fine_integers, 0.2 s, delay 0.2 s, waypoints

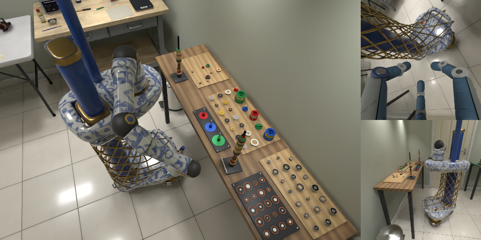R -12 -359 721, -10 61 -79, 15 -77 -62, 48, tips 0 -32 147, 28 16 146, -28 16 147. Base. Camera -251 -774 1760, 37 46 -81, 77 -63 -1
-1244,-35906,72089,-24651,-2280,629,4808,0,-3225,14652,2783,1631,14629,-2750,1558,14651,0,0,0

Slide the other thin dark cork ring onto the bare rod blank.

-1244,-35906,69089,-24725,-2284,691,4907,0,-3250,14667,2796,1630,14625,-2659,1549,14665,-1,9,-1
